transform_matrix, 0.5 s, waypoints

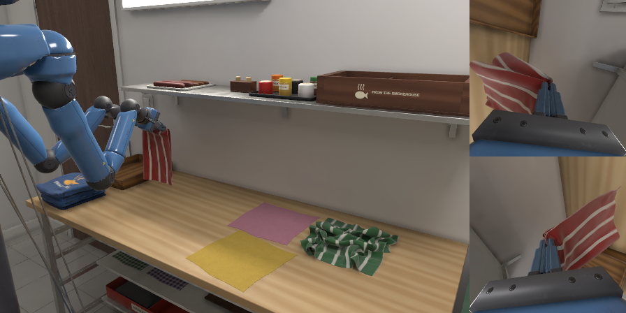R 656 -72 336, 84 7 -54, -54 10 -83, 3. L 666 70 335, 84 -6 -54, 54 -3 84, 3. Base. Camera -571 -1250 724, 80 52 -30, 54 -84 -2
right matrix: 0.010 -0.544 0.839 0.656 -0.993 0.096 0.074 -0.072 -0.121 -0.833 -0.539 0.336; gripper: 0.003
left matrix: 0.067 0.537 0.841 0.666 0.998 -0.025 -0.063 0.070 -0.013 0.843 -0.538 0.335; gripper: 0.003
base: 0.000 0.000 0.000

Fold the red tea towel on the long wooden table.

right matrix: 0.009 -0.544 0.839 0.656 -0.993 0.095 0.072 -0.072 -0.119 -0.834 -0.539 0.336; gripper: 0.002
left matrix: 0.066 0.537 0.841 0.666 0.998 -0.024 -0.063 0.071 -0.014 0.843 -0.537 0.335; gripper: 0.000
